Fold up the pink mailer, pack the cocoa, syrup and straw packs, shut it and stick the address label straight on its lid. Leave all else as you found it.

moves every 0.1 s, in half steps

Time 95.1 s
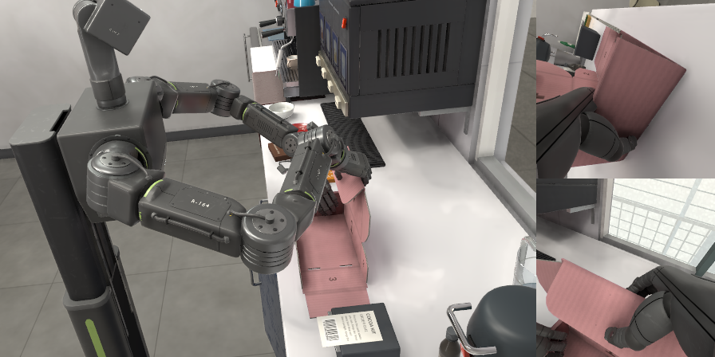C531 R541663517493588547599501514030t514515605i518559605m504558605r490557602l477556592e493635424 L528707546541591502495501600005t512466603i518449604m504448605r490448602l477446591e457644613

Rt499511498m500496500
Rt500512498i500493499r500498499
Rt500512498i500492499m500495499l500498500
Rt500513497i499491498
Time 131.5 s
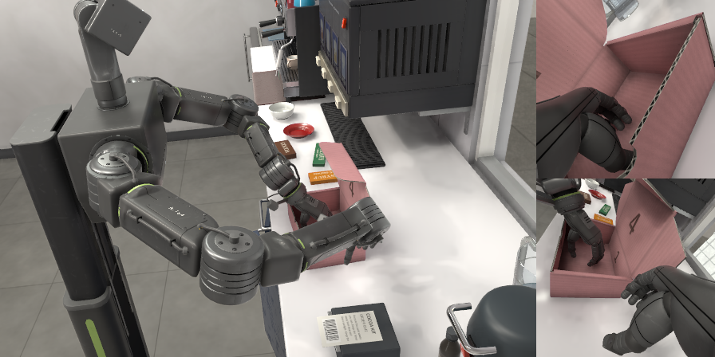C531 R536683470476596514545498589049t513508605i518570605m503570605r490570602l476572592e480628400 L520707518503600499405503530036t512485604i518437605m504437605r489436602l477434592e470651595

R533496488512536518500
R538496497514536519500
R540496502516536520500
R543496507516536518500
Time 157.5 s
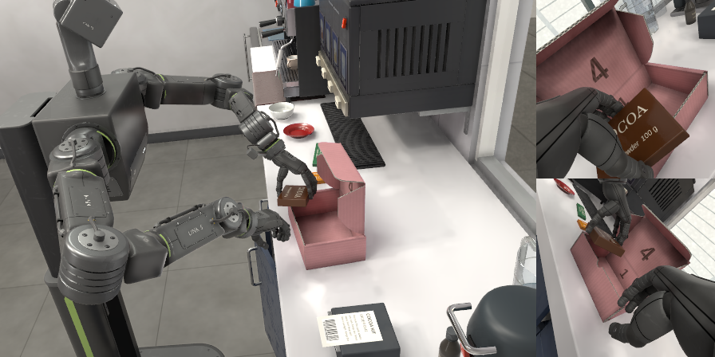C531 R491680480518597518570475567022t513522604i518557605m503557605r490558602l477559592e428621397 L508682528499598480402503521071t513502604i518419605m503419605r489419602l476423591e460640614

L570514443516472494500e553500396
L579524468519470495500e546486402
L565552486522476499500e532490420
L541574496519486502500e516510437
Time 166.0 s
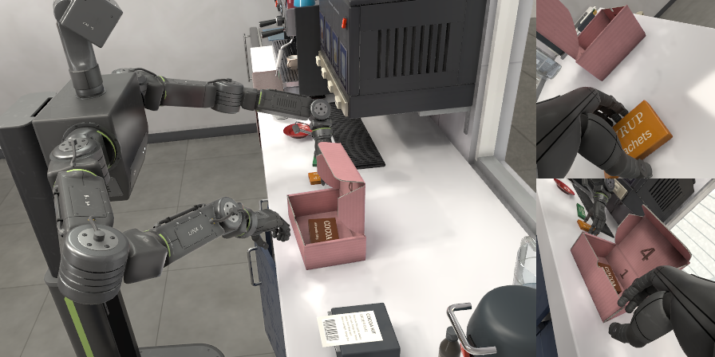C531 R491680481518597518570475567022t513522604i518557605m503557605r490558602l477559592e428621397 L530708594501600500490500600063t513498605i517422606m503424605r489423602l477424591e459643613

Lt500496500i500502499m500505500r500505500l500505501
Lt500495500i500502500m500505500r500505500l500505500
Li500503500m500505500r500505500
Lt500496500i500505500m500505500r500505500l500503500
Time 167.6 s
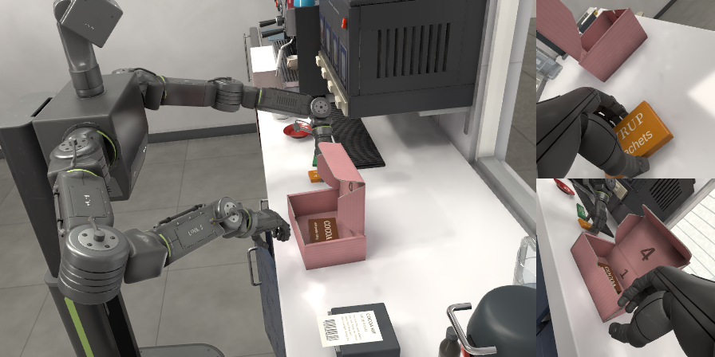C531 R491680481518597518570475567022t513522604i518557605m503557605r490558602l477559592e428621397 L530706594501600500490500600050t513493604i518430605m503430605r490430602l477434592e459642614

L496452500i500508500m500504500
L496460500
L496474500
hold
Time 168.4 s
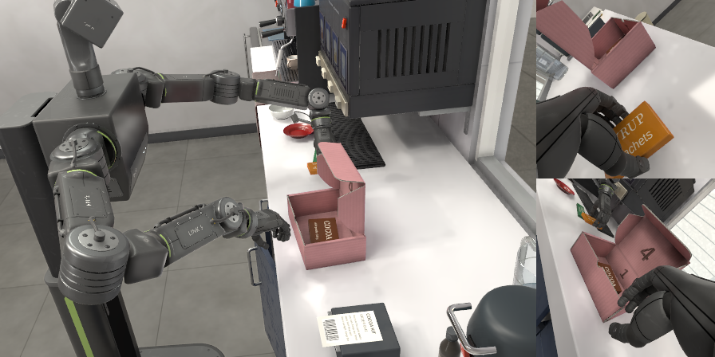C531 R491680481518597518570475567022t513522604i518557605m503557605r490558602l477559592e428621397 L529697593499600500485500599050t513493604i518431606m503430605r489430602l477434592e457638619

L468426452495458507500
L464430448493456506500
L462446447492454508500e461468546
L459462448492454508500t501487499r500502500
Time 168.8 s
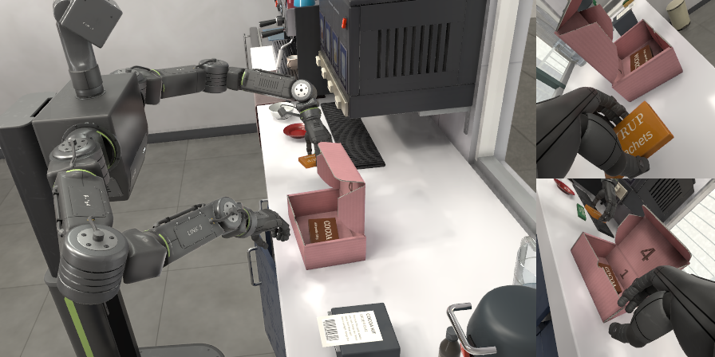C531 R491680481518597518570475567022t513522604i518557605m503557605r490558602l477559592e428621397 L523686583496600496459502591050t513493604i518431606m503430605r489430602l477434592e449632630

L458478450492454508500
L456488451493454506500
L454492450493454506500
L454492450492454508500
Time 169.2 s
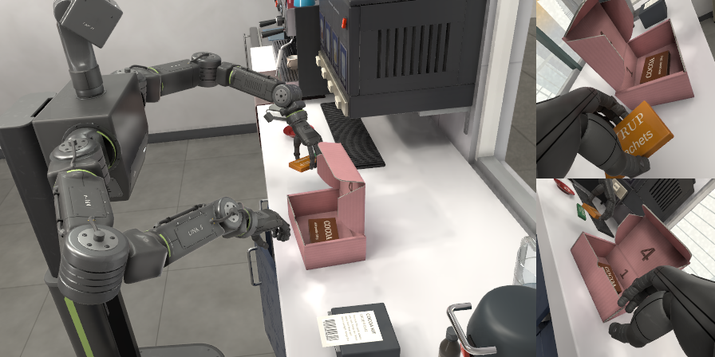C531 R491680481518597518570475567022t513522604i518557605m503557605r490558602l477559592e428621397 L515684574494599491434503576050t514493604i518431606m503430605r489430602l477434592e443628636

L456494451492454508500
L456494451492454508500
L456494451492454508500
L455494448492456508500
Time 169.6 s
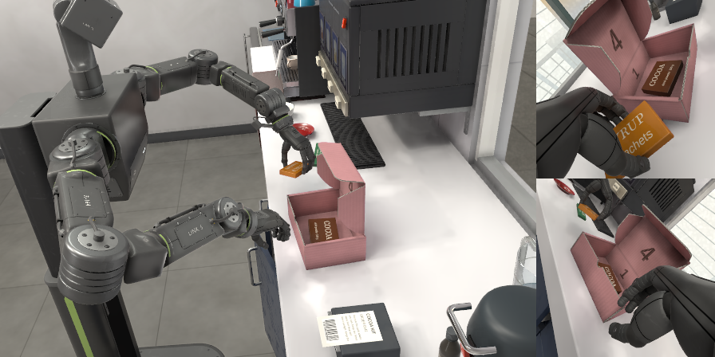C531 R491680481518597518570475567022t513522604i518557605m503557605r490558602l477559592e428621397 L508683565493599485416502554050t514493604i518431606m503430605r489430602l477434592e441627638

L461494442493458506500
L470494433494460504500
L486494416495466502500
L497496399496474498500e567522439
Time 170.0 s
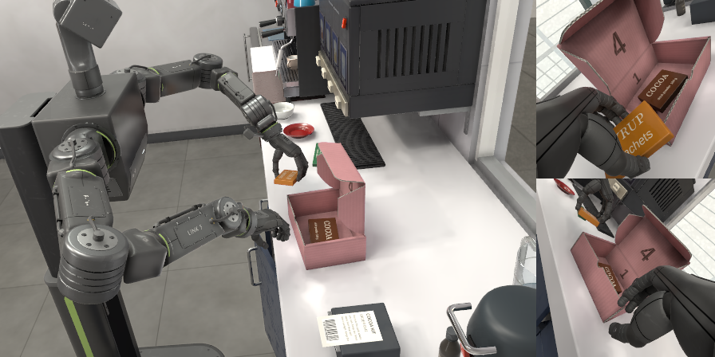C531 R491680481518597518570475567022t513522604i518557605m503557605r490558602l477559592e428621397 L503682552494598481406501533050t514493604i518431606m503430605r489430602l477434592e444629635

L511496383497480497500e583520418
L517496373498482495500
L525498374500482496500
L534500384502482494500
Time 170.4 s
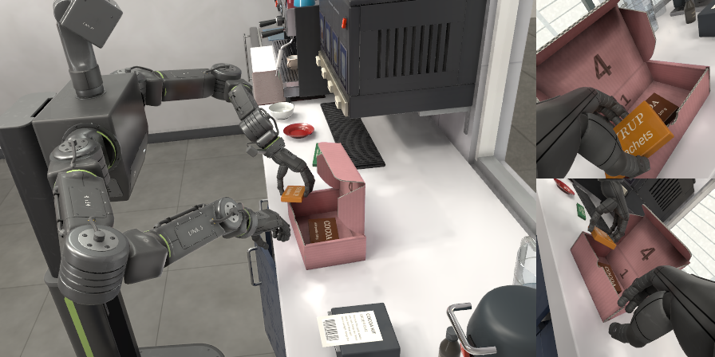C531 R491680480518597518570475567022t513522604i518557605m503557605r490558602l477559592e428621397 L508682530499598480403503522050t514493604i518431606m503430605r489430602l477434592e459633619

L554506414509476495500
L572514444516470494500e551502396
L574534468520472498500e540504402
L562552481523478501500
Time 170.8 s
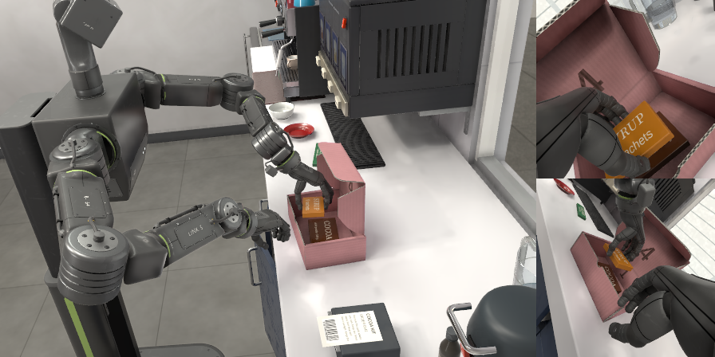C531 R491680480518597518570475567022t513522604i518557605m503557605r490558602l477559592e428621397 L520686520503599489400504507050t514493604i518431606m503430605r489430602l477434592e469635600

L541572489522486505500
L520580493519494506500
L507572499
L501556503
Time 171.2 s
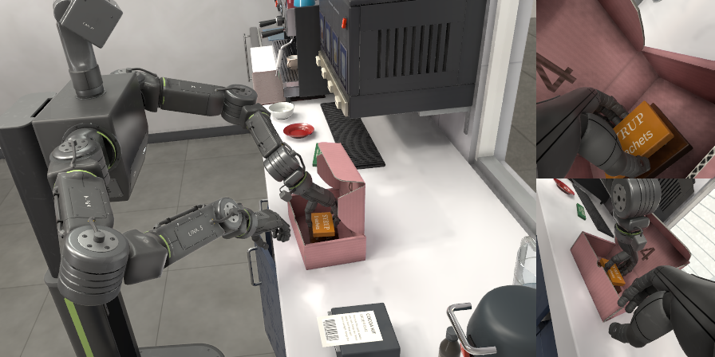C531 R491680480518597518570475567022t513522604i518557605m503557605r490558602l477559592e428621397 L524699518500600500400500503050t514493604i518431606m503430605r489430602l477434592e471640589

L498532504t499487499m501503499
L498514504
hold
hold
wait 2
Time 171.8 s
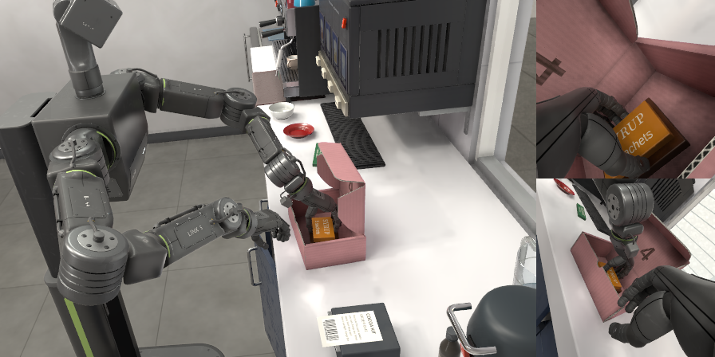C531 R491680480518597518570474567022t513522604i518557605m503557605r490558602l477559592e428621397 L524702518500600500400500503050t513493604i518431606m504430605r489430602l477434592e470642588

L498500504
L498500506
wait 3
Lt500490500i499506500m500503500
Lt500497500i500502500m500501500r500501500
Lt500501500i500499500m500499500r500499500l500499500
Lt500501500i500499500r500498500l500498500
Lt500501500i500498500m500498500r500498500l500497500
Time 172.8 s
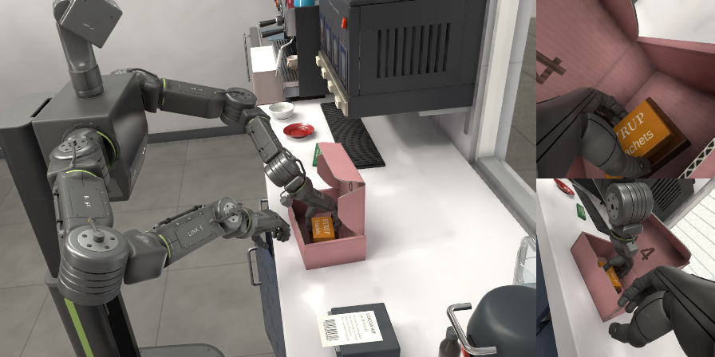C531 R491680480518597518570475567022t513522604i518557605m503557605r490558602l477559592e428621397 L524702519500600500400500503054t514495604i518429606m504429605r489429602l477432592e470642588

Lt500502500i500498500m500497500r500497500l500497500
Lt500504500i500495500m500495500r500494500l500494500
Lt499503500i500495500l500493499
hold
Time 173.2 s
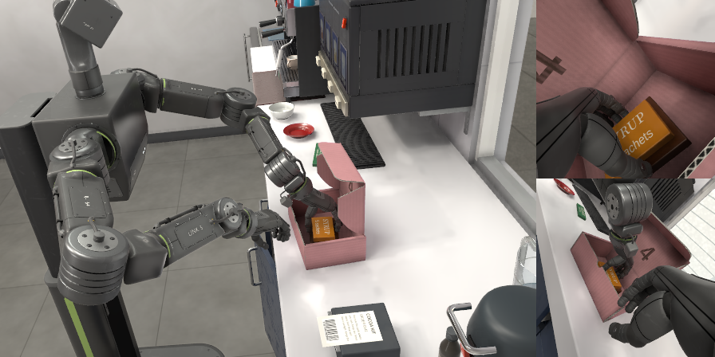C531 R491680480518597518570474567022t513522604i518557605m503557605r490558602l477559592e428621397 L524702519500600500400500503062t513498604i518424606m504424605r489423602l477425592e470642588

Lt499500500l500497499
L499490502l499497499
L496454505497500497500e505474513
L492414509492500494500t500497500i500501500m499503500r500502500l500502501e506458533
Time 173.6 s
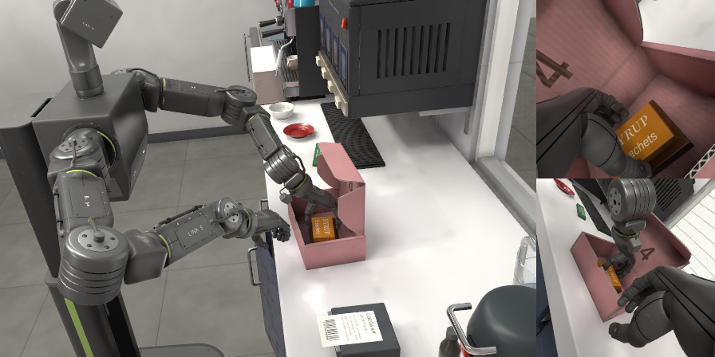C531 R491680480518597518570474567022t513522604i518557605m503557605r490558602l477559592e428621397 L524698519501600499400501503062t513498604i518423606m504424605r489423602l477422590e470641589

L474400515483506493500i499500500m499501500r500504500e497458559
L453410519476514494500t500493500i500503500m500502500r500503500e485470576
L431436525475522498500t500498500i500503500
L419462533478528501500t500496500i500501500m500502500
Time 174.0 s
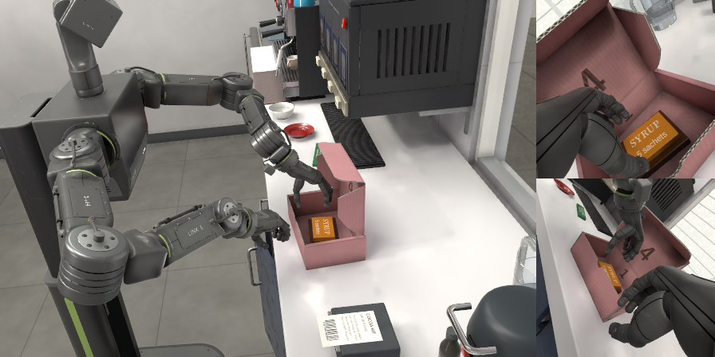C531 R491680480518597518570474567022t513522604i518557605m503557605r490558602l477559592e428620397 L516683522504599485401505512055t513493604i518426606m504426605r489426602l477425592e468635602

L426482558483528504500t500501500i500501500m500501500
L442492586491524507500
L459498611495518507500e430478609
L468500626499516508500
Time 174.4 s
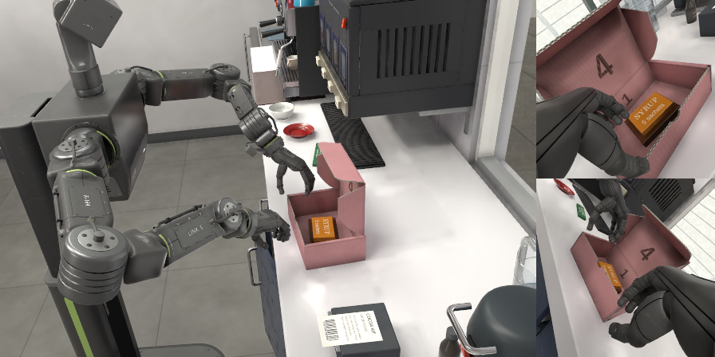C531 R491680480518597518570474567022t513522604i518557605m503557605r490558602l477559592e428620397 L506682537499598480403504525055t513494604i518426606m503427605r489426602l477425592e458634620

L478502630501514507500
L484504630502512505500
L496508627503508503500
L510512626506502502500
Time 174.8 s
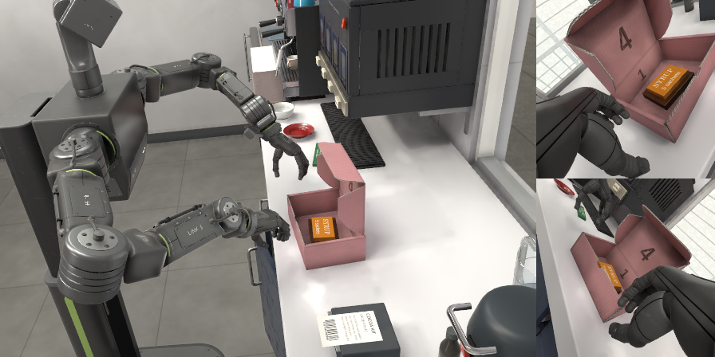C531 R491680481518597518570474567022t513522604i518557605m503557605r490558602l477559592e428621397 L504683560495598481405501531055t513494604i518426606m503427605r489426602l477425592e443629636

L526516624508498501500
L537518622509494499500e460482527
L542520620510492498500
L545518619510490498500
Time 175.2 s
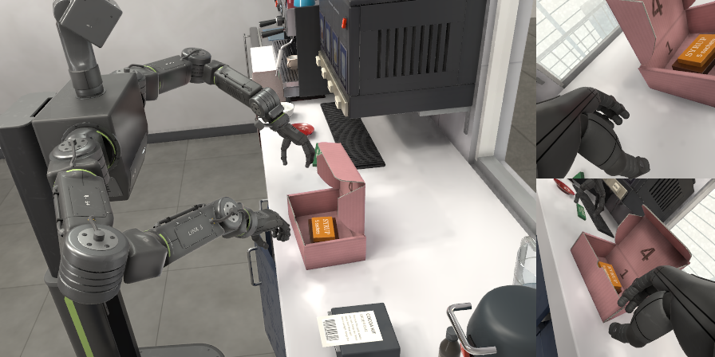C531 R491680481518597518570475567022t513522604i518557605m503557605r490558602l477559592e428621397 L511686582495599486404500528055t513494604i518426606m503427605r489426602l477425592e435626642

L545518619512490498500
L545518619512490497500
L545520619510492496500
L545520619510492496500
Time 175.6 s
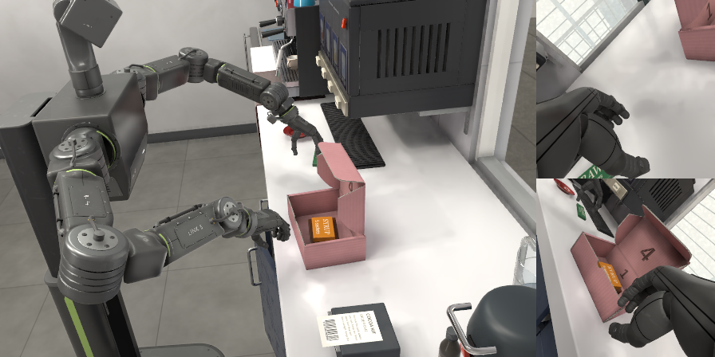C531 R491680481518597518570475567022t513522604i518557605m503557605r490558602l477559592e428621397 L519690603497600492403499523055t513494604i518426606m503427605r489426602l477425592e432626643

L545520619510492496500
L546520617510490496500e515504491
L544520616510490498500e523506486
L543518609510492498500
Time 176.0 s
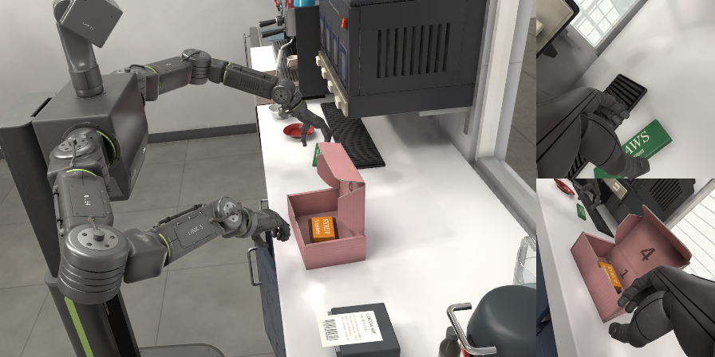C531 R491680481518597518570475567022t513522604i518557605m503557605r490558602l477559592e428621397 L527694625499600497402500517055t513494604i518426606m503427605r489426602l477425592e434627642

L529510575508494497500
L513504536
hold
L498498499
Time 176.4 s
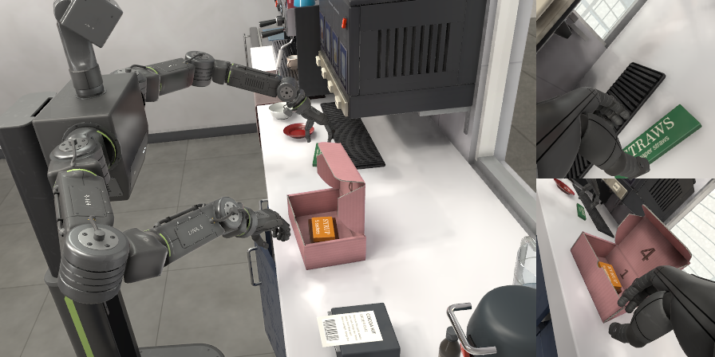C531 R491680481518597518570475567022t513522604i518557605m503557605r490558602l477559592e428621397 L530695632500600500401500516055t513494604i518426606m503427605r489426602l477425592e437629640

hold
L499502497
L502520501502502501500
L504540502
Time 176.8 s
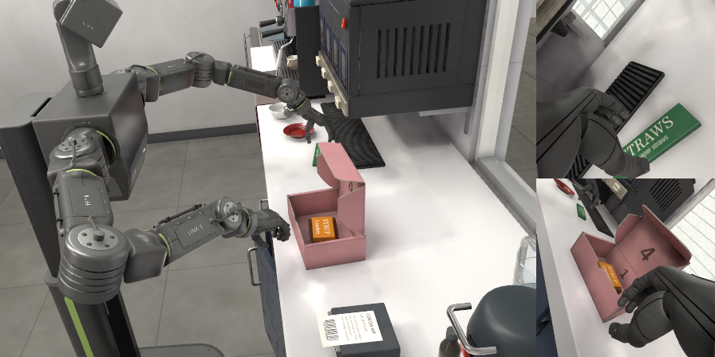C531 R491680481518597518570475567022t513522604i518557605m503557605r490558602l477559592e428621397 L531697632500600500401500516055t513494604i518426606m503427605r489426602l477425592e437629640

L503546503500502500500
L502544501
L500540500
L498536499
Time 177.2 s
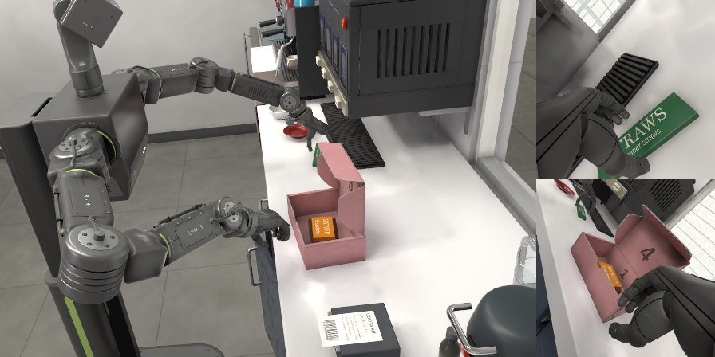C531 R491680481518597518570475567022t513522604i518557605m503557605r490558602l477559592e428621397 L532705633500600500401500517055t513494604i518426606m503427605r489426602l477425592e439633637

L496526498
hold
hold
hold
Lt500495500i500504500m500505500r500505500l500504500
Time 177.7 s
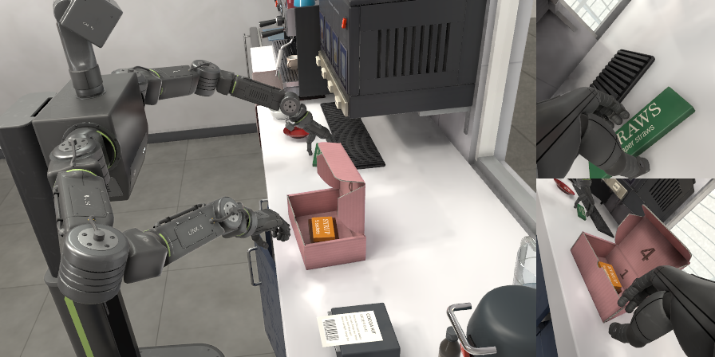C531 R491680481518597518570475567022t513522604i518557605m503557605r490558602l477559592e428621397 L531708633500600500401500517055t513494604i518427606m503427605r489426602l477425592e440635636

hold
Li500504500m500505500r500505500l499504500
Lt500496500i500504500m500505500r500505500l499504500
Lt500496500i500504500m500505500r500505500l500504500
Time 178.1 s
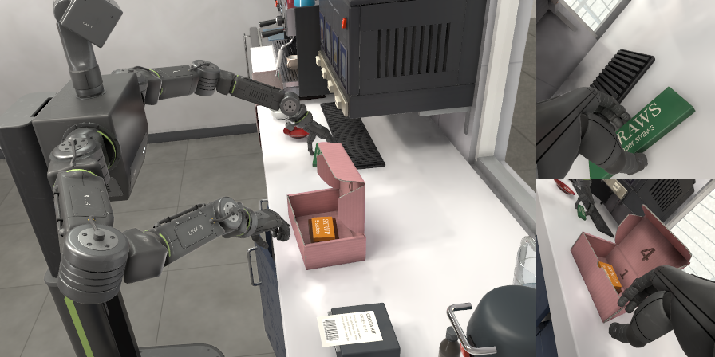C531 R491680481518597518570475567022t513522604i518557605m503557605r490558602l477559592e428621397 L531708633500600500401500517043t513488605i518432606m504434605r489433602l477432592e440635636

Lt500496500i500505500m500505500r500505500l500504500
Lt500496500i500505500m500505500r500505500l500504500
Lt500501500i500506500m499500500r500505500l500504500
Li500506500m500499500r500505500l500504500
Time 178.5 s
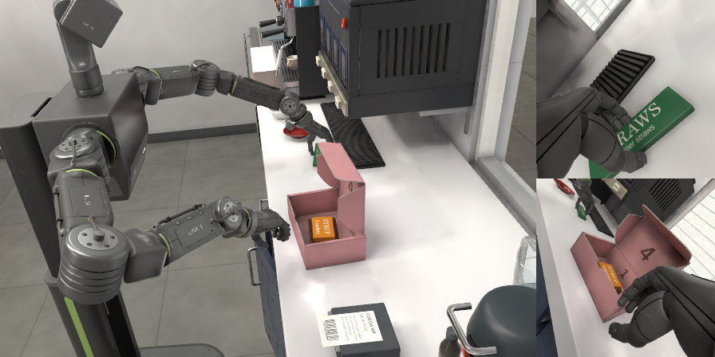C531 R491680481518597518570475567022t513522604i518557605m503557605r490558602l477559592e428621397 L531708633500600500401500517038t513488605i518438606m503437605r489438602l477437592e440635636

Lt500497500i500501500m500501500r500501500l500505500
Lt500490499i500502499m500503499r500501500
Lt500485498i500503499m500504499
L498490499t500486498i500506499r500502499
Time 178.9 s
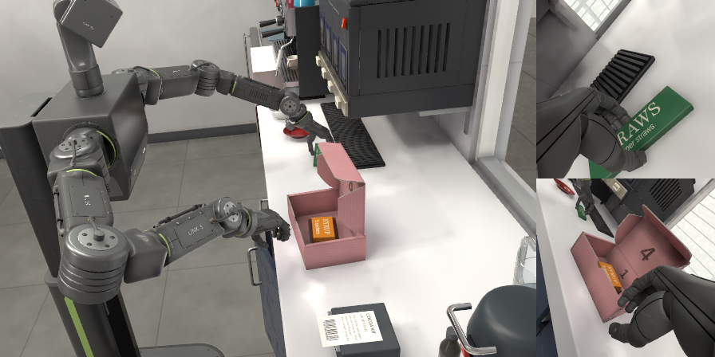C531 R491680481518597518570475567022t513522604i518557605m503557605r490558602l477559592e428621397 L531708633500600500401500517036t513486605i518437605m503438605r489438603l477441592e440635636

L498474499t500487498i500508499m500504500r500503499l500502500
L498460499m500505499
L496452498r500502500
L498458499
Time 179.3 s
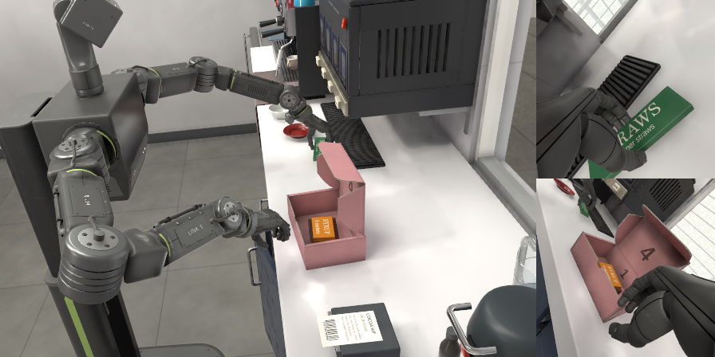C531 R491680481518597518570475567022t513522604i518557605m503557605r490558602l477559592e428621397 L531701633500600500401500517035t513486605i518438606m503438605r489439602l477442592e439633638

L498474499
hold
hold
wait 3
L497498497
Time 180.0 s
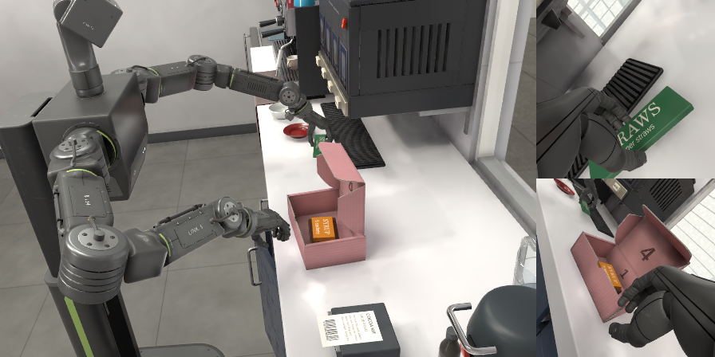C531 R491680481518597518570475567022t513522604i518557605m503557605r490558602l477559592e428621397 L531699633500600500401500517035t513486605i518438606m503438605r489439603l477442592e438631639

L496498494
hold
hold
hold
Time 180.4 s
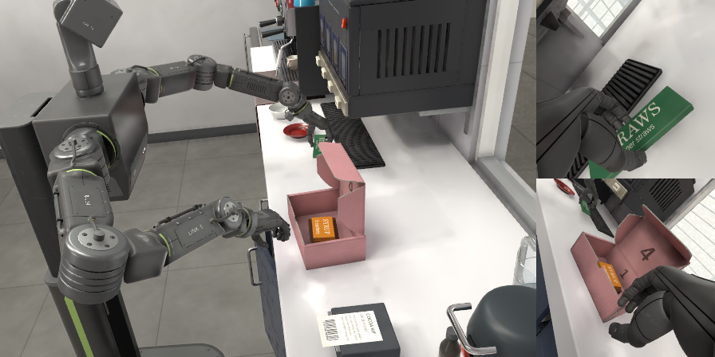C531 R491680481518597518570475567022t513522604i518557605m503557605r490558602l477559592e428621397 L531699632500600500401500517035t513486605i518438606m503438605r489439603l477442592e438631639

L485466470497502501500e492478509
L472434438495506502500t499487497m501503499r501503499e479462519
L461420412492508503500
L456428403490508502500
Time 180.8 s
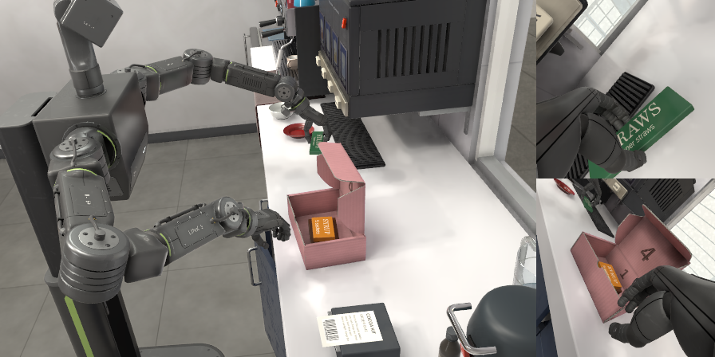C531 R491680481518597518570475567022t513522604i518557605m503557605r490558602l477559592e428621397 L528691624499600498402500519035t513486604i518438606m504438605r490439602l477443592e435626641

L454448394490508502500
L451466386490508502500
L449482379490508504500t499487498r500502500
L448488376490508504500
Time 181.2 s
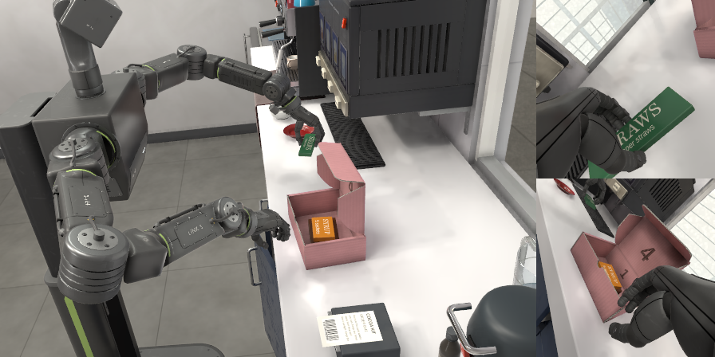C531 R491680481518597518570475567022t513522604i518557605m503557605r490558602l477559592e428621397 L520684604498600493403500524035t513486604i518438606m504438605r490439602l477443592e431624643

L448492376490508504500
L448494376490508502500e519500491
L448496376488508502500
L448494376488508502500
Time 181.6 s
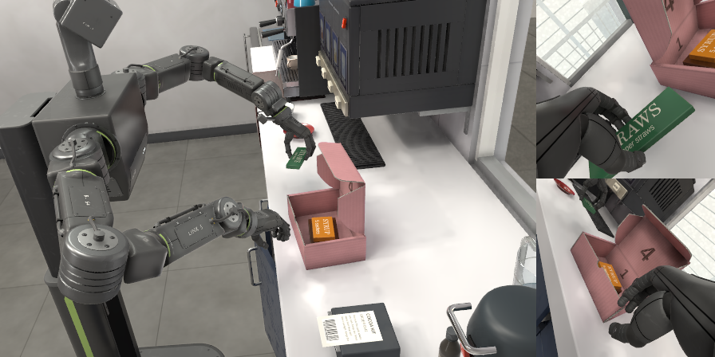C531 R491680481518597518570475567022t513522604i518557605m503557605r490558602l477559592e428621397 L511683582496599487404500528035t512486604i518438606m504438605r490439603l477443592e434624642

L451494375490506502500
L459494376492504503500
L473496375493502501500t501487498r500503499
L487496373494498499500e573522442
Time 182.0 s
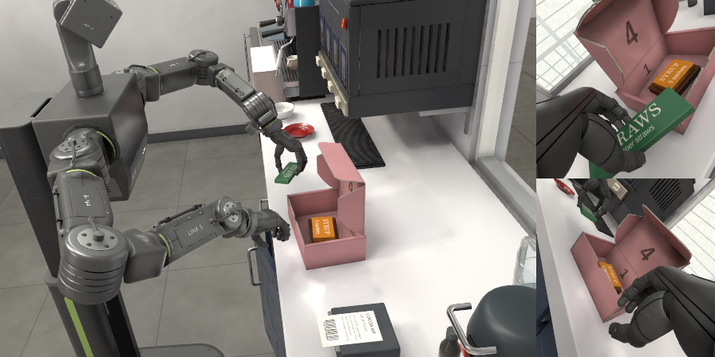C531 R491680481518597518570475567022t513522604i518557605m503557605r490558602l477559592e428621397 L504682559494598482405500531035t512486604i518439606m504438605r490439602l477443592e442628637

L503496371495492496500e581524426
L513496371496488494500e586522410
L520498372498486495500e584522399
L526498376501484494500
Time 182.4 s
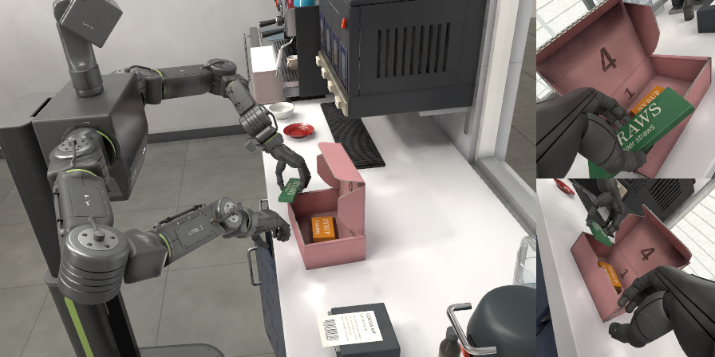C531 R491680481518597518570475567022t513522604i518557605m503557605r490558602l477559592e428621397 L506682536497598480403503525035t513486604i518438606m504438605r489439602l477443592e457632622

L542502401505478493500
L561508428511474494500
L574520458519472495500
L575534477524472499500
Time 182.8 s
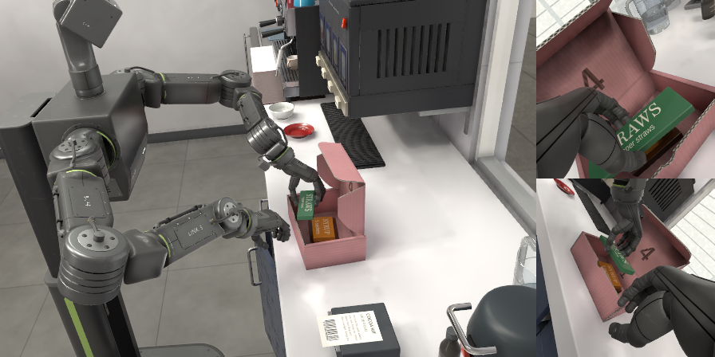C531 R491680480518597518570475567022t513522604i518557605m503557605r490558602l477559592e428621397 L516684521502599486401504511035t513486604i518438606m504438605r489439602l477443592e468634602

L556554491525480502500e523510421
L532568501522490505500e513516438
L513566505516496504500e505518463
L504554506
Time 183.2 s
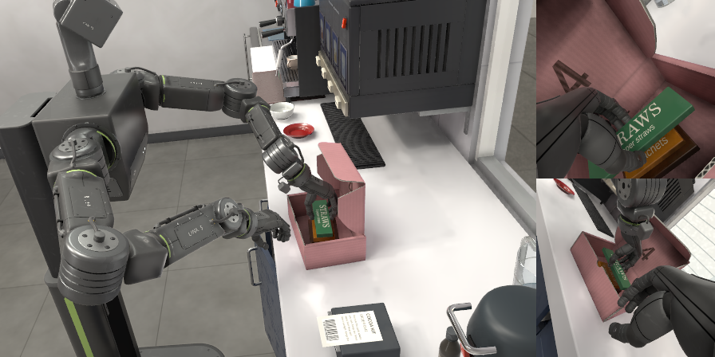C531 R491680480518597518570475567022t513522604i518557605m503557605r490558602l477559592e428620397 L524694520500600499400500503035t513486604i518438606m504438605r489439602l477443592e471637591

L499532506
hold
hold
hold
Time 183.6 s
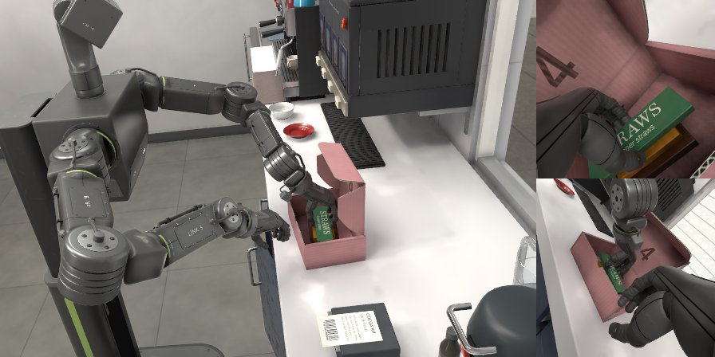C531 R491680480518597518570474567022t513522604i518557605m503557605r490558602l477559592e428621397 L524699520500600501400500502035t513486604i518438606m504438605r489439602l477443592e471639589

hold
hold
L498498504
hold
L498498504
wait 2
Lt500493500i500503500m500502500r500501500
Lt500501500i500501500m500501500r500501500
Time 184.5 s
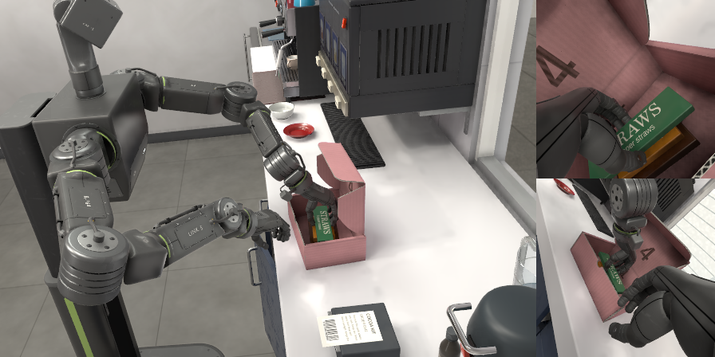C531 R491680480518597518570474567022t513522604i518557605m503557605r490558602l477559592e428621397 L524699520500600501400500502036t513487605i518438606m504438605r489439602l477443592e471639590

Li500499500m500499500r500499500l500499500
Lt500501500i500498500m500498500r500498500l500498500
Lt500501500i500497500m500497500r500497500l500497500
Lt500502500i500497500m500497500r500497500l500496500
